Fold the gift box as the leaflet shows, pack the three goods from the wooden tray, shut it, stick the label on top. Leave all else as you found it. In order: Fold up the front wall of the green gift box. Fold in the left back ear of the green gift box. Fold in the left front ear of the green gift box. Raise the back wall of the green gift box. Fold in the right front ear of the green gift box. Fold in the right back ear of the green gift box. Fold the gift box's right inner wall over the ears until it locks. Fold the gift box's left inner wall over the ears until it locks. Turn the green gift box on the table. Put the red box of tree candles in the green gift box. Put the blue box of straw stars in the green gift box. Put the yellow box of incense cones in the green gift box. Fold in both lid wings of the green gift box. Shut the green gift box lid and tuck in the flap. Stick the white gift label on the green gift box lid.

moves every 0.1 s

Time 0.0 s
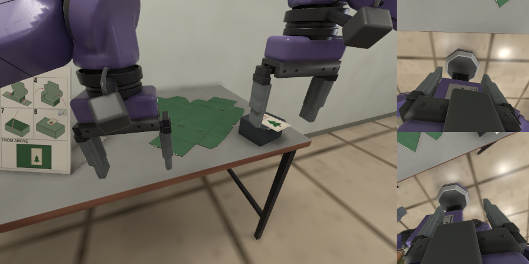C532 R540534311500600500598500518094e597522266 L476549296500600500598500518094e411523253 E489532

hold
R500499500 L500499500
R500497500e500497500 L500497500e500497500
R500493500e500493500 L500493500e500493500
R500488500e500489500 L500489500e500488500
R500484500e500485500 L500485499e500484500
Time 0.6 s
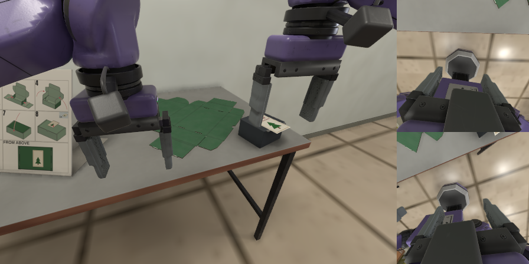C532 R540534311500600500598500518094e597522266 L476549297500600500598500518094e411524253 E489532

R500481500e501481500 L500481499e500481500
R500477500e500477500 L500477500e500477500
R500474499e499474499 L500473500e501474500
R500470499e497471497 L500470500e502472499
R500469499e497471497 L500469500e502472499
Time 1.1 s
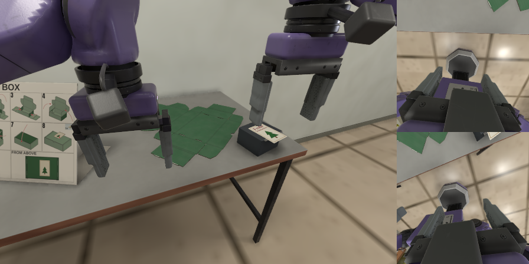C532 R540533311500600500598500518094e597522266 L477548296500600500598500519094e412524252 E489532

R500470500e498472498 L500470500e501473499
R500473500e499474500 L500473500e500474500
R500475501e500475501 L500475500e500475500
R500475500e500475500 L500475500e500475500
R500475500e500474500 L500474500e500475500
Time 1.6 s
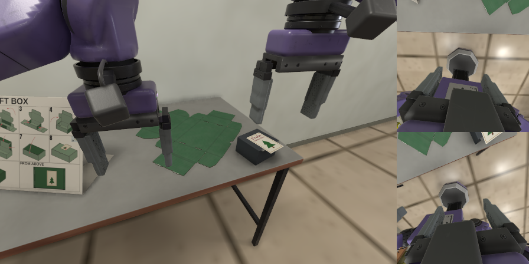C532 R540532311500600500598500519094e596522265 L477547296500600500598500518094e412524252 E489532

R500474500e500474499 L500473500e500474500
R500475500e500474500 L500475500e500474500
R500474500e500474500 L500474500e500474500
R500474500e500474501 L500475500e499474500
R500473500e500473500 L500473500e500473500
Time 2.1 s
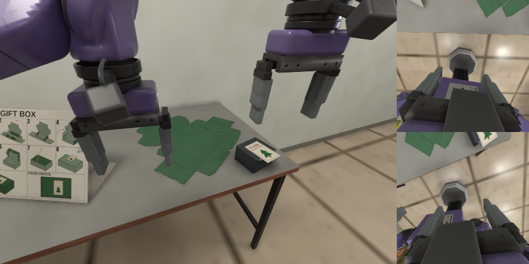C532 R540532311500600500598500518094e596522265 L477547297500600500598500518094e412524252 E489532

R500474500e501474501 L500474499e499474500
R500474500e501474501 L500474500e499474500
R500473500e500474500 L500474500e500474500
R500473500e500474500 L500474500e500474500
R500474500e500474500 L500474500e500474500
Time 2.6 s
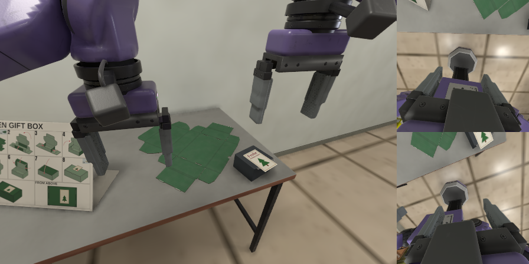C532 R540532311500600500598500518094e596522265 L477547296500600500598500518094e412524252 E489532

R500475500e501474500 L500474499e499474500
R500474500e500473500 L500473500e500473500
R500474500e500474500 L500473500e500473500
R500474499e500474500 L500474500e500474500
R500473499e500474500 L500474500e500474500
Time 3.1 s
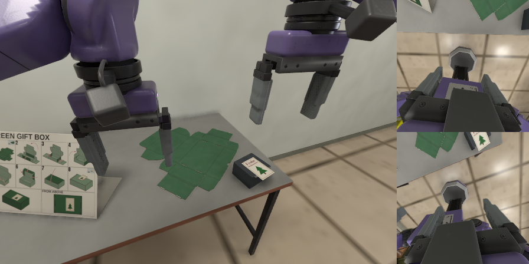C532 R540533311500600500598500518094e596522265 L477547296500600500598500518094e412524252 E489532

R500474500e500474500 L500474500e500474500
R500473500e499473500 L500473500e500474500
R500474500e500474500 L500474500e500474500
R500474500e500474500 L500474500e500474500
R500474500e500474500 L500474500e500474500
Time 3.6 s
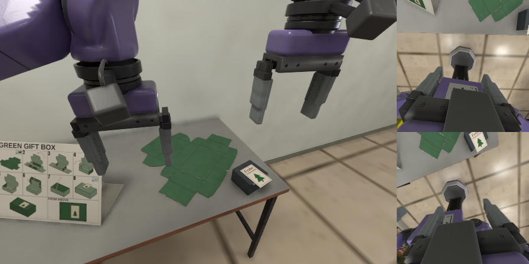C532 R540533311500600500598500519094e596522265 L477547297500600500598500518094e412524252 E489532

R500474500e500474500 L500474500e500474500
R500474500e500474500 L500474500e500474500
R500474500e500475501 L500475499e499474500
R500474500e500474500 L500474499e499474500
R500474500e500474500 L500474500e499474500
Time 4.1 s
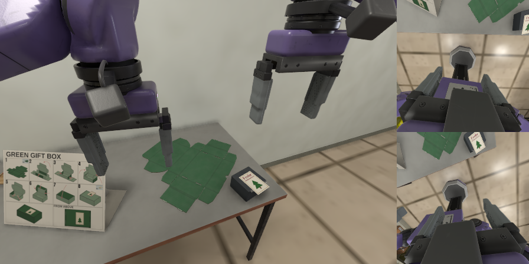C532 R540533311500600500598500518094e596522265 L477547296500600500598500518094e412524252 E489532

R500473500e500473500 L500473500e500474500
R500474499e500474500 L500474500e500474500
R500475499e501475501 L500475500e500474500
R500475500e501475501 L500475500e499474500
R500476500e502475502 L500476500e499475501
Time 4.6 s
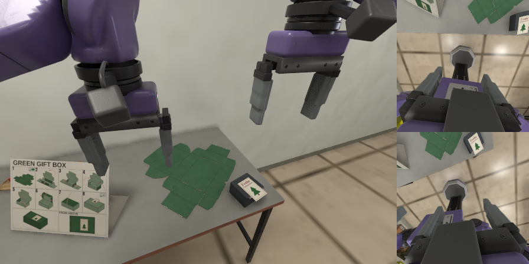C532 R540533311500600500598500518094e596522266 L477548296500600500598500518094e412524252 E489532

R500478500e503476503 L500478500e497476501
R499482500e503480503 L499482500e497479501
R499486500e502485502 L500486500e498484501
R500490500e501490501 L500490500e499490500
R500494500 L500494500
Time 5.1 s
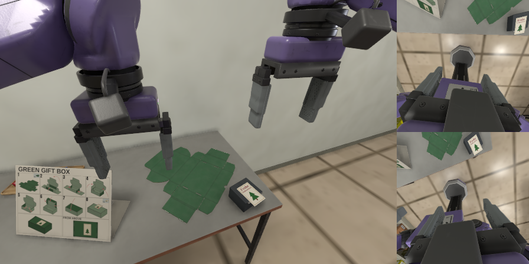C532 R540534311500600500598500518094e597522267 L477549296500600500598500518094e411524253 E489532

hold
hold
hold
B502500497
B506500491
B512500482
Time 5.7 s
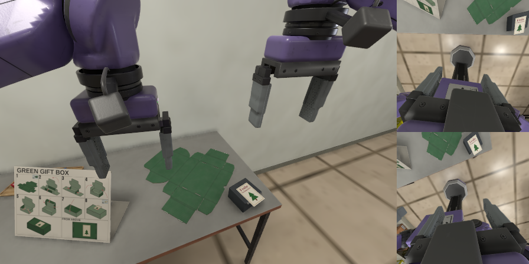C532 R540534311500600500598500519094e597522267 L477549297500600500598500518094e411523253 E489532

B518500474
R501501503 B523499465
L501500503 B528499457
R502500501 B533498451
B538498445
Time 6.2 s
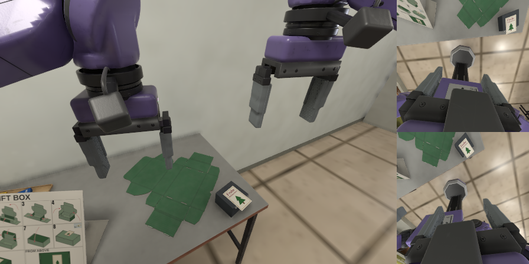C532 R540534311500600500598500518094e598522267 L477549297500600500598500518094e412523253 E489532

L501500501 B542498439
B546497434
B549497427
B552496424
B554496421
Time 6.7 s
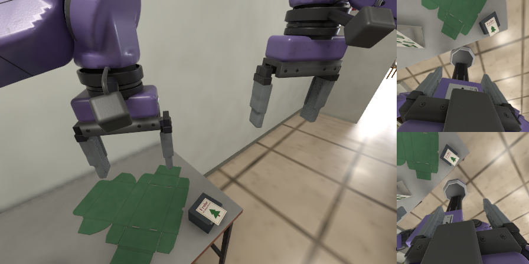C532 R541534311500600500598500518094e598522266 L477549297500600500598500518094e412523253 E489532

R502500500 B556496419
R502500500 L502500500 B557496418
B557495416
B557495415
B557495418
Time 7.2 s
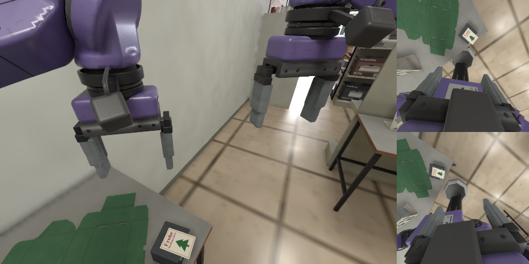C532 R541534311500600500598500518094e598522266 L477549297500600500598500518094e412523253 E489532

B555496421
B553496423
B551496426
B549496429
B545496435
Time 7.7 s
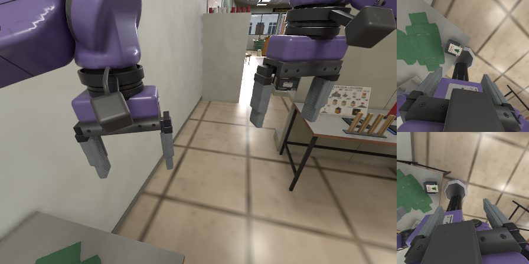C532 R541534311500600500598500518094e598522266 L477549296500600500598500518094e412523253 E489532

B541497441
B536497449
B532498455
R499499497 L499499497 B527498462
R499499498 B521498470
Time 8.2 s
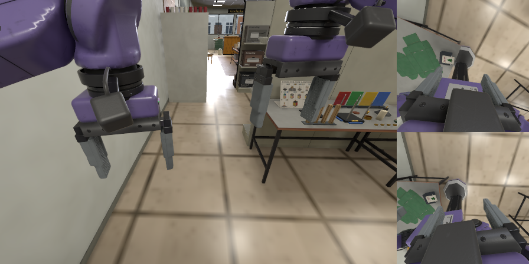C532 R541534311500600500598500518094e597522266 L477549296500600500598500518094e411523252 E489532

B516499478
B510499486
R499499498 B505499493
B501499499
B500499506
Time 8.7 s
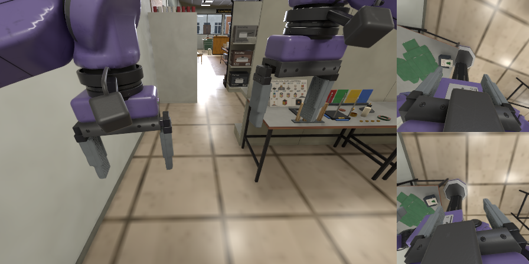C532 R540534311500600500598500518094e597522266 L477549296500600500598500518094e411523252 E489532

B499499513
L499500500 B499499521
R499500501 B500499528
R498500500 L498500500 B501499535
B500499542
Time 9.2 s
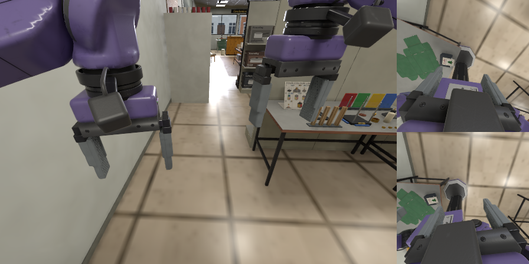C532 R540534311500600500598500518094e597522266 L476549296500600500598500518094e411523253 E489532

B500499548
B500499553
B500499558
B500499564
R499500500 B501499568
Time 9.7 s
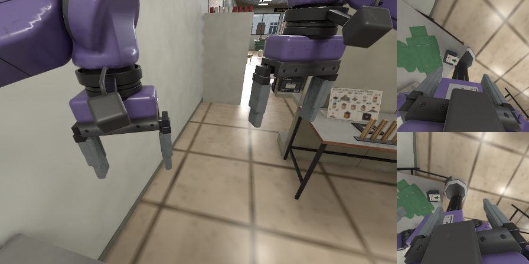C532 R540534311500600500598500518094e597522266 L476549296500600500598500518094e411523253 E489532

L499500500 B501499573
B501499577
B501499579
B501499581
B501499584
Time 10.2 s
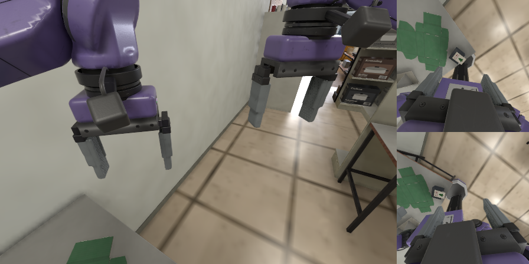C532 R540534311500600500598500518094e597522266 L476549296500600500598500518094e411523252 E489532

B501499586
B501499586
L499500499 B501498586
B501498586
B501498586
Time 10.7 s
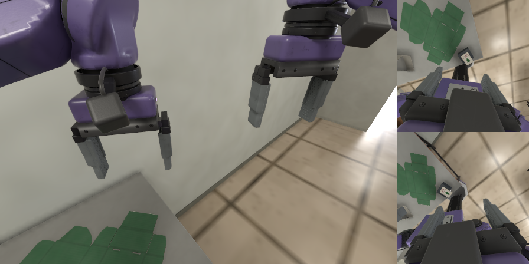C532 R540534311500600500598500518094e597522266 L476549296500600500598500518094e411523252 E489532

L500499499 B501498584
B501498582
B502498579
B502498576
L501500500 B502498573
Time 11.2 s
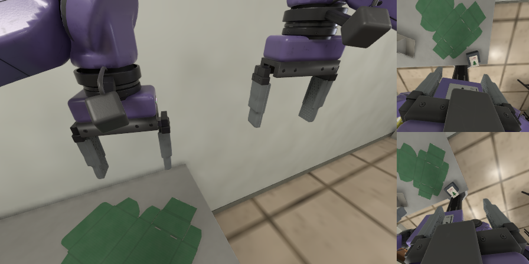C532 R540534311500600500598500518094e597522266 L476549296500600500598500518094e411523252 E489532

B502498569
B502498565
B502498560
B502497555
B501497549
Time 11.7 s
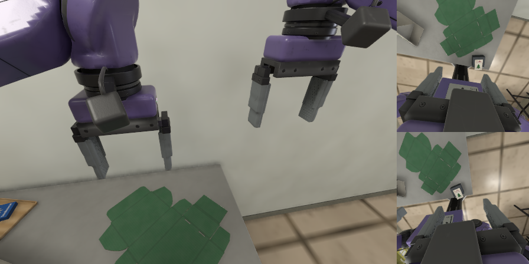C532 R540534311500600500598500518094e597522266 L476549296500600500598500518094e411523252 E489532

L501500500 B501497543
B501497536
B501497529
R502500500 B501497524
B501497516
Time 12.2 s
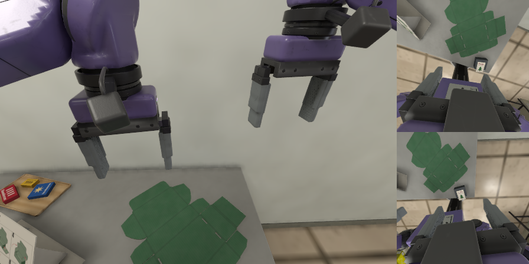C532 R540534311500600500598500518094e597522267 L476549296500600500598500518094e411523253 E489532

L501500500 B500497510
hold
hold
hold
hold
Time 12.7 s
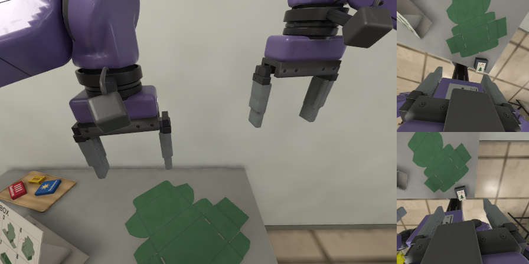C532 R540534311500600500598500518094e597522266 L476549296500600500598500518094e411523253 E489532

L500500501
hold
hold
hold
B500500500 E501505
E505526
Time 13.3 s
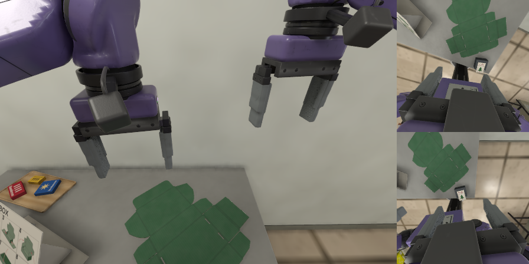C533 R540534311500600500598500518094e597522266 L477549297500600500598500518094e411523253 E489532

E510554
E514577
E514581
E511561
hold
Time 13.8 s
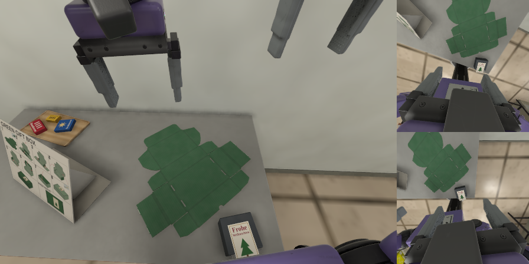C552 R545526313500600500599500513094e600514265 L481541302500600500599500513094e413515262 E493552

hold
hold
hold
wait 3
L500501501
L499504505501498500500
